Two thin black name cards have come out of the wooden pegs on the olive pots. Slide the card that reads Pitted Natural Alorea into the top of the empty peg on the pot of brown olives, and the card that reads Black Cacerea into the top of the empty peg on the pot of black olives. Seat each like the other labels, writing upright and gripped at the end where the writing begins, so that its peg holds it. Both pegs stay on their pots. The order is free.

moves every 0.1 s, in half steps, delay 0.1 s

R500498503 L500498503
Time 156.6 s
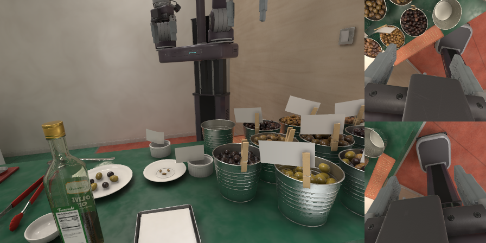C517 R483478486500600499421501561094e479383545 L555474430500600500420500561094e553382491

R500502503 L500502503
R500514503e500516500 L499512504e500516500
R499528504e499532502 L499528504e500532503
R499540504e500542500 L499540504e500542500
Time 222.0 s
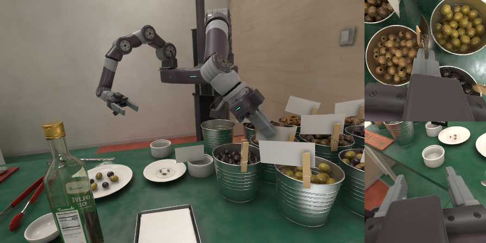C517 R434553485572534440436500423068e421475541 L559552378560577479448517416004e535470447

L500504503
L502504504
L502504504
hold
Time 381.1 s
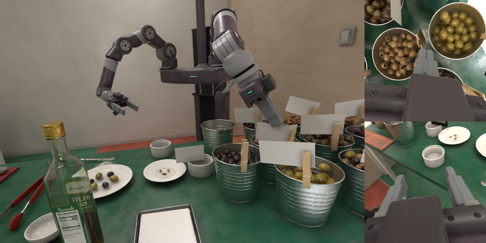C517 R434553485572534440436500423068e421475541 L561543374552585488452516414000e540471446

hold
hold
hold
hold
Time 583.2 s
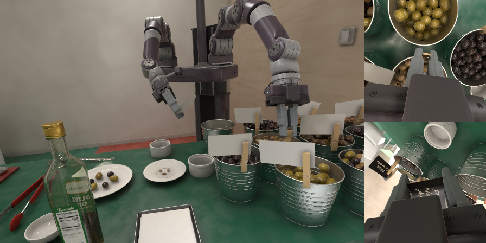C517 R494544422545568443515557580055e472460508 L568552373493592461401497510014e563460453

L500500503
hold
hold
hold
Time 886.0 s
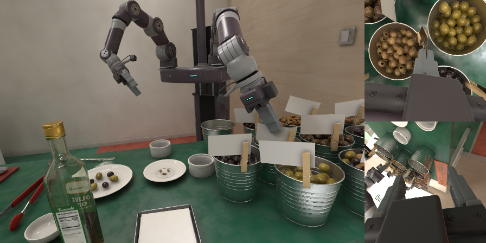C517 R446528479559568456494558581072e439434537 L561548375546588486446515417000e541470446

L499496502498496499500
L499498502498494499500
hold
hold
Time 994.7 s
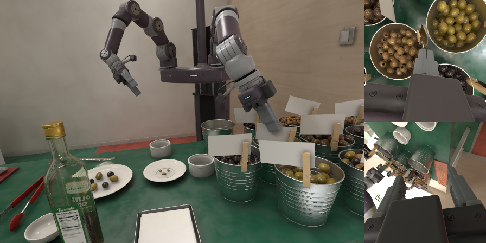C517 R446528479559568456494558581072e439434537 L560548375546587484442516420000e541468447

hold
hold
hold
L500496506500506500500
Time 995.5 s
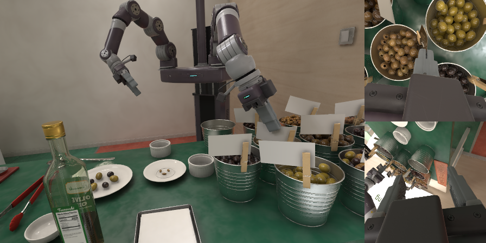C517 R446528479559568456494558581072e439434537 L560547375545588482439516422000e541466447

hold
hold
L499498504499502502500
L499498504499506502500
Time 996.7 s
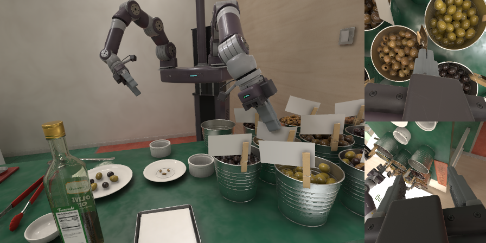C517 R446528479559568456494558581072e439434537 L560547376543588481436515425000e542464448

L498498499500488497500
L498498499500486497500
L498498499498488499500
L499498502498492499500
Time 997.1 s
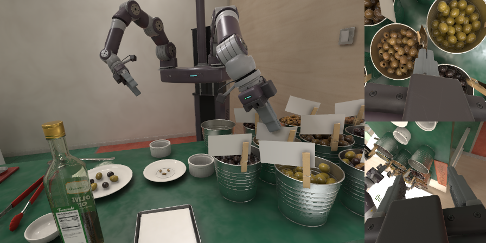C517 R446528479559568456494558581072e439434537 L560548375546587485443516419000e541468446

hold
L497496503500498500500
L499496502
hold
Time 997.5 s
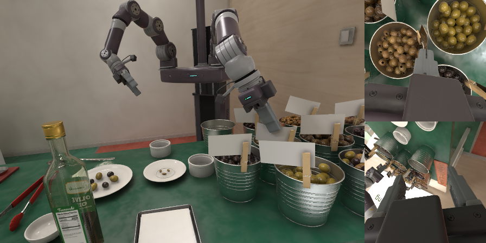C517 R446528479559568456494558581072e439434537 L560547375547587486446516417000e541470446

hold
hold
hold
hold
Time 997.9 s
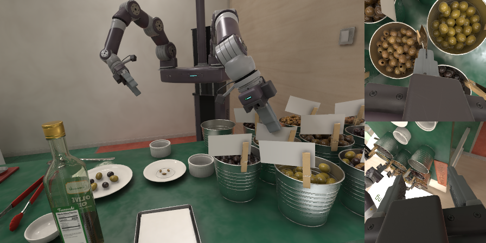C517 R446528479559568456494558581072e439434537 L560548374547587486446516417000e541471446

L500494503
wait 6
L500496503
hold
hold
hold
hold
hold
L499496504
L500494503
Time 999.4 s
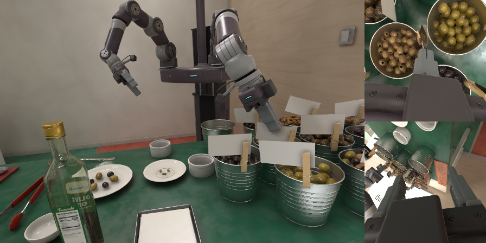C517 R446528479559568456494558581072e439434537 L560547374547587486446516417000e541471446

hold
hold
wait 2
L499498504
hold
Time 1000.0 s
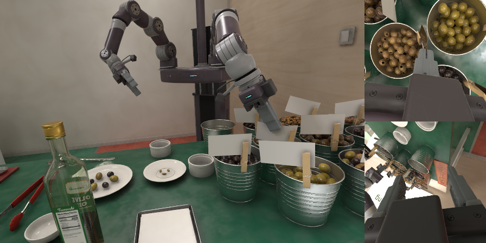C517 R446528479559568456494558581072e439434537 L560547374547587486446516417000e541470446

hold
hold
hold
hold
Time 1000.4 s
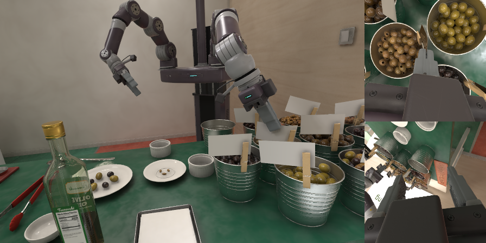C517 R446528479559568456494558581072e439434537 L560547374547587486446516417000e541470446

hold
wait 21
L500496503
hold
hold
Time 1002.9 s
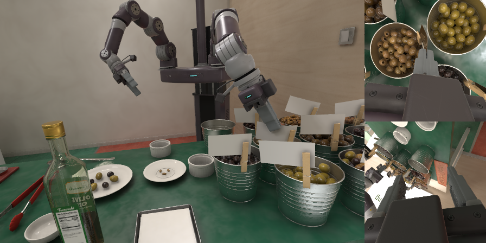C517 R446528479559568456494558581072e439434537 L560547374547587486446516417000e541470446

hold
hold
hold
hold
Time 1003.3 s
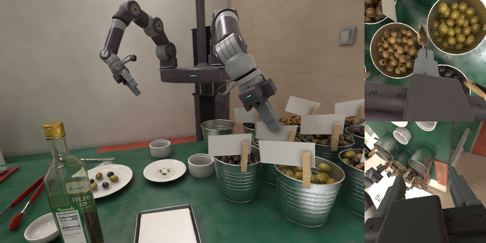C517 R446528479559568456494558581072e439434537 L560546374547587486446516417000e541470446

hold
L499496504
hold
L500496503
hold
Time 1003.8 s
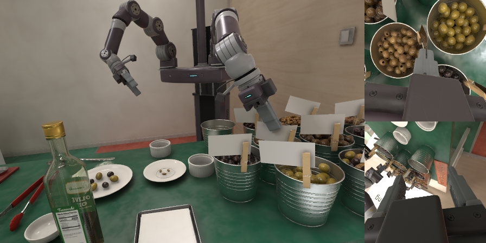C517 R446528479559568456494558581072e439434537 L560546374547587486446516417000e541470446

hold
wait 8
L500496503
hold
hold
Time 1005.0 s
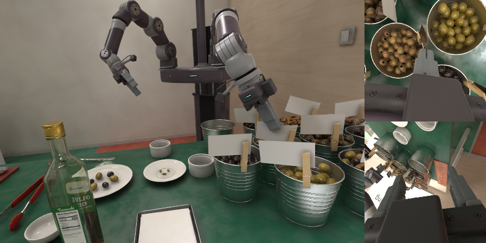C517 R446528479559568456494558581072e439434537 L560546374547587486446516417000e541470446

hold
hold
hold
hold
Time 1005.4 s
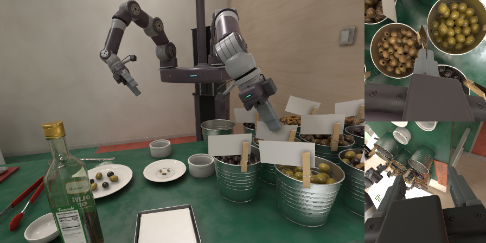C517 R446528479559568456494558581072e439434537 L560546374547587486446516417000e541470446

hold
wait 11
L499496504
hold
L500496503
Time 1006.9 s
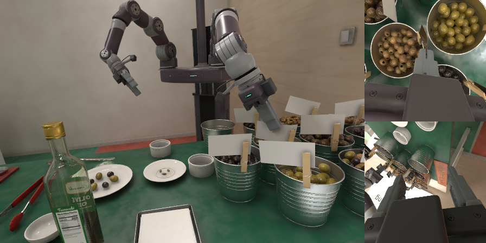C517 R446528479559568456494558581072e439434537 L560546374547587486446516417000e541470446

hold
hold
hold
hold
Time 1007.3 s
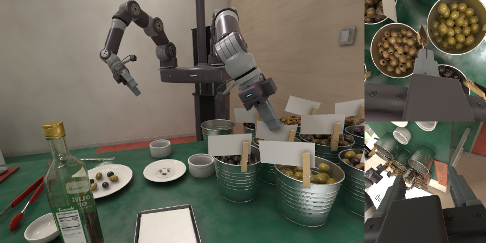C517 R446528479559568456494558581072e439434537 L560546374547587486446516417000e541470446

hold
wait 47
L500496503500500500526
hold
hold
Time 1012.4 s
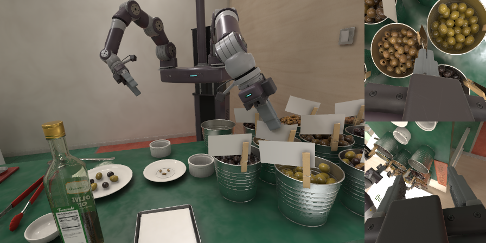C517 R446528479559568456494558581072e439434537 L560546374547587487446516417002e541470446

hold
hold
hold
hold
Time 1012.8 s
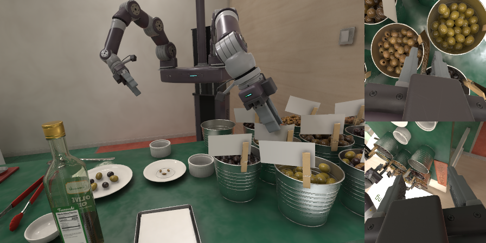C517 R446528479559568456494558581072e439434537 L560546374547587487446516417026e541470446

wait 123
L497492500
L494484498
L494476495
L495468496
L497468497
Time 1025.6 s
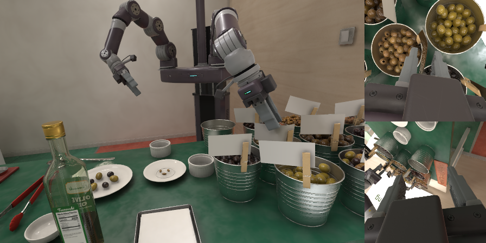C517 R446528479559568456494558581072e439434537 L559543373547587486446516417026e540470446

L498470496
L511482494497500500500
L526494488495500503500
L541502483493498505500
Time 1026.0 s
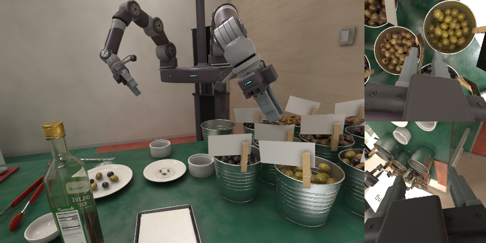C517 R446528479559568456494558581072e439434537 L559538371547587486446516417026e541469446

L546504481495498503474
L535506488496500502500
L520506496
L507504501
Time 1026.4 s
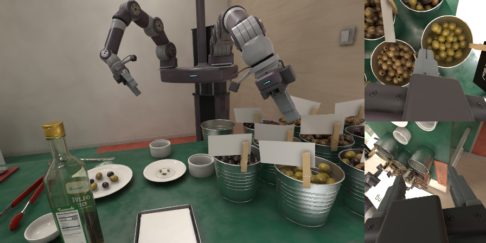C517 R446528479559568456493558581072e439434537 L568539367545588483446511416000e546473445

L503502503
hold
hold
L499498504
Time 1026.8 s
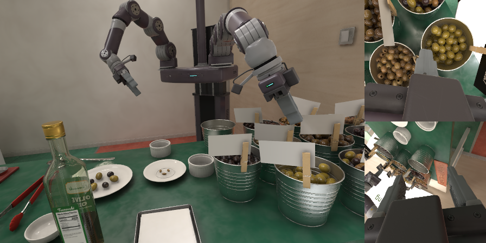C517 R446528479559568456494558581072e439434537 L569540367545588483446511417000e546474444

hold
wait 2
L500498506
L500500506
L502500504
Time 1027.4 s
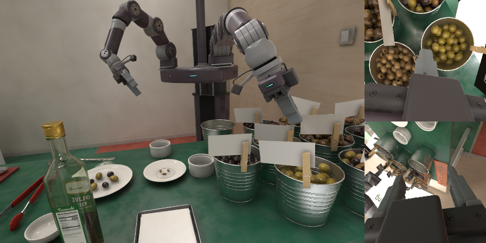C517 R446528479559568456494558581072e439434537 L569541367545588483446511417000e546474444

L500500503
hold
hold
L500498506
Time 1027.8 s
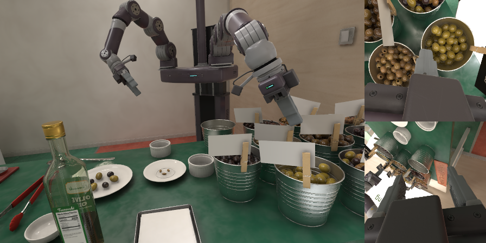C517 R446528479559568456494558581072e439434537 L569541367545588483446511417000e546474444

hold
hold
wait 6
L502500504
hold
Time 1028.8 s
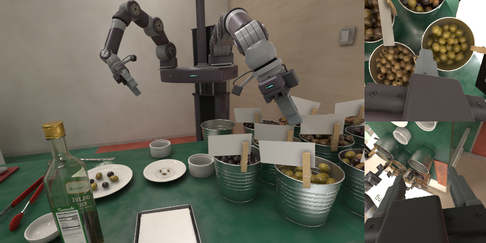C517 R446528479559568456494558581072e439434537 L569541367545588483446511417000e546474444

L502498504
L502498504
hold
hold
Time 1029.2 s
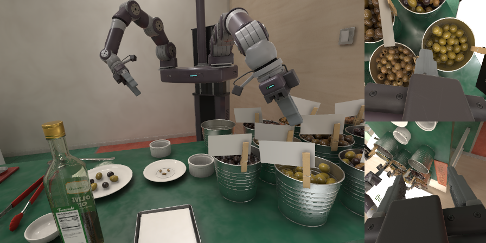C517 R446528479559568456494558581072e439434537 L569541367545588483446511417000e547474444

hold
L502498504
L503498503
L503498503
hold
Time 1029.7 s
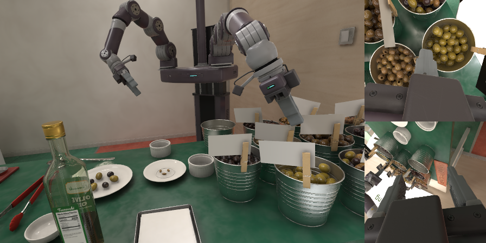C517 R446528479559568456494558581072e439434537 L570541367545588483446511417000e547474444

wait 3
L502498504
L503498505
hold
hold
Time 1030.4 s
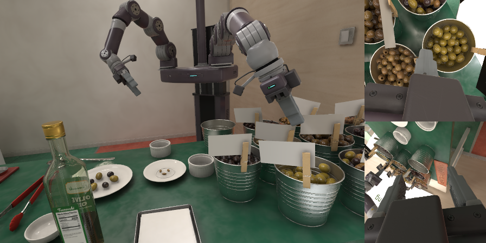C517 R446528479559568456494558581072e439434537 L570541368545588483446511417000e547473445

L500498503
hold
hold
hold
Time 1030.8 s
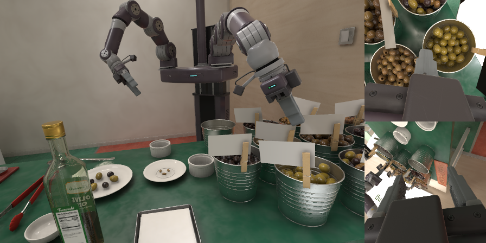C517 R446528479559568456494558581072e439434537 L570541367545588483446511417000e547473444

L502500504
hold
hold
hold
hold
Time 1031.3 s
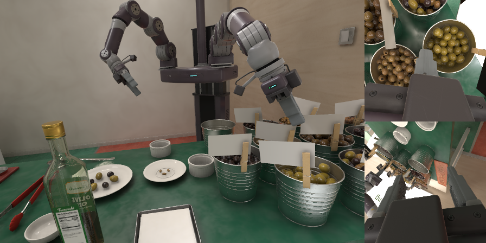C517 R446528479559568456494558581072e439434537 L571541368545588483446511417000e547473444

L500500503
hold
hold
hold
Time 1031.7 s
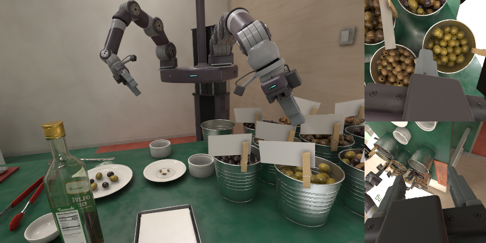C517 R446528479559568456494558581072e439434537 L571542367545588483446511417000e547474444

hold
hold
L499502504
hold
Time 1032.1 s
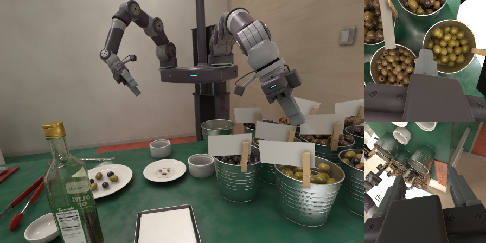C517 R446528479559568456494558581072e439434537 L571542367545588483446511417000e547474444

hold
hold
hold
L502502504
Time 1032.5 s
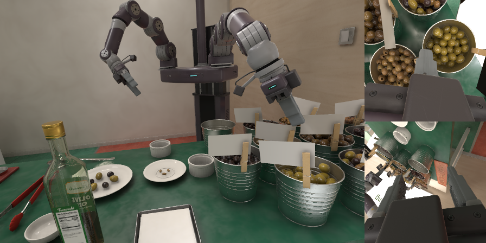C517 R446528479559568456494558581072e439434537 L571542367545588482446511417000e547474444

hold
hold
hold
hold
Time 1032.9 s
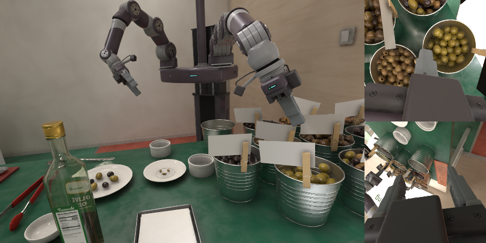C517 R446528479559568456494558581072e439434537 L571542367545588482446511417000e547474444

hold
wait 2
L502504504
hold
hold
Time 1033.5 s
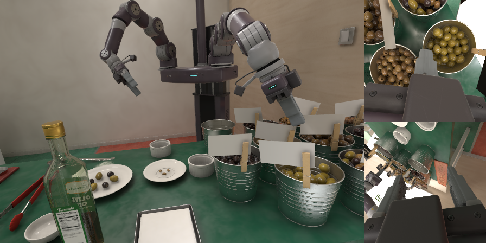C517 R446528479559568456494558581072e439434537 L571542367545588482446511417000e547474444

hold
hold
L499504504
hold
